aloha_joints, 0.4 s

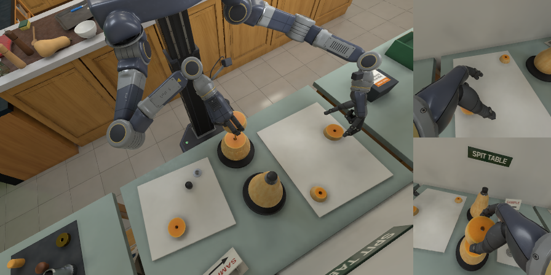R joints 27 71 -82 126 33 -95 107, 417 1 269, 12 41 -91, 98 -21 3, 76, tips 16 0 125, 24 89 125, 6 93 125, -10 43 56, -22 41 51. L joints 62 64 -70 54 93 -67 -5, 572 379 139, -13 -57 -81, -98 -2 18, 96, tips 15 8 124, 24 -102 125, 6 -103 125, -10 -40 66, -22 -39 60. Torso joints 636. Base. Camera 757 -198 866, -48 11 -87, 45 88 -14
[1.090, 1.109, -1.229, 0.937, 1.632, -1.166, -0.089, 1.00, 0.015, 0.008, 0.124, 0.024, -0.102, 0.125, 0.006, -0.103, 0.125, -0.010, -0.040, 0.066, -0.022, -0.039, 0.060, 0.471, 1.234, -1.438, 2.192, 0.584, -1.653, 1.866, 0.79, 0.016, 0.000, 0.125, 0.024, 0.089, 0.125, 0.006, 0.093, 0.125, -0.010, 0.043, 0.056, -0.022, 0.041, 0.051, 0.636, 0.000, 0.000, 0.000]

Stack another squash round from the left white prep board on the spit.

[1.157, 1.009, -1.198, 0.914, 1.574, -1.024, -0.394, 1.00, 0.015, 0.009, 0.125, 0.024, -0.103, 0.125, 0.006, -0.103, 0.125, -0.010, -0.040, 0.066, -0.022, -0.039, 0.060, 0.472, 1.235, -1.437, 2.192, 0.585, -1.652, 1.865, 0.64, 0.017, 0.025, 0.124, 0.023, 0.077, 0.125, 0.006, 0.082, 0.124, -0.010, 0.044, 0.055, -0.021, 0.041, 0.051, 0.636, 0.000, 0.000, 0.000]
